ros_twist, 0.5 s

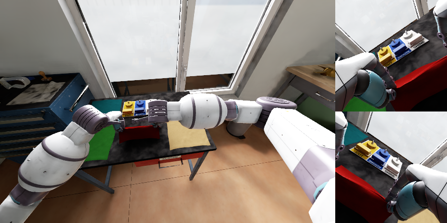R 626 -12 896, 0 0 -100, 100 -2 0, 0, tips 21 54 151, 31 69 154, 6 69 152. L 629 187 895, 0 0 -100, -100 3 0, 0, tips 23 -55 151, 31 -72 155, 6 -70 152. Base. Head -10 45. Camera 204 -14 1426, 70 -12 -71, -17 -99 0

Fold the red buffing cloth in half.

right_twist: {linear: {x: 0.000, y: 0.000, z: 0.061}, angular: {x: 0.00, y: 0.00, z: 0.00}}
right_gripper: {position: 0.000}
right_thumb: {thumb_x: 0.000, thumb_y: 0.000, thumb_z: 0.000}
right_index: {index_x: 0.000, index_y: -0.002, index_z: -0.002}
right_middle: {middle_x: 0.000, middle_y: 0.000, middle_z: 0.000}
left_twist: {linear: {x: 0.001, y: 0.000, z: 0.059}, angular: {x: 0.00, y: 0.00, z: 0.00}}
left_gripper: {position: 0.000}
left_thumb: {thumb_x: 0.000, thumb_y: 0.000, thumb_z: 0.000}
left_index: {index_x: -0.001, index_y: 0.003, index_z: 0.000}
left_middle: {middle_x: 0.000, middle_y: 0.000, middle_z: 0.000}
cmd_vel: {linear: {x: 0.000, y: 0.000}, angular: {z: 0.000}}
head: {pan: 0.00, tilt: 0.00}
